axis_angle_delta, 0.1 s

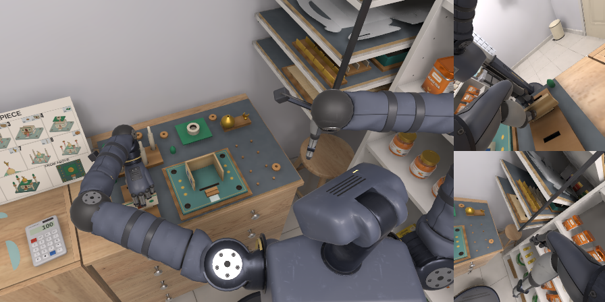R 330 0 444, 0 0 -100, 87 -50 0, 96, tips 15 -12 123, 21 106 124, 4 106 125, -13 107 122, -28 104 102. L 370 493 83, -8 -3 -100, 93 36 -8, 2, tips 15 -37 124, 24 -54 125, 6 -54 125, -10 -40 61, -21 -40 55. Base. Camera -198 250 1077, 61 -4 -79, -3 -100 2

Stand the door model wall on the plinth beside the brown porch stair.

right position: 0.0 0.0 0.0
left position: -0.1 -0.5 2.4; rotation: 0.36 -0.93 -0.01 3.0; gripper: 0.0; thumb: 0.1 -1.0 -0.3; index: -0.1 0.4 -0.1; middle: -0.1 0.6 -0.3; ring: 0.0 0.0 -0.2; little: 0.0 0.0 -0.1
base: 0.0 0.0 0.0
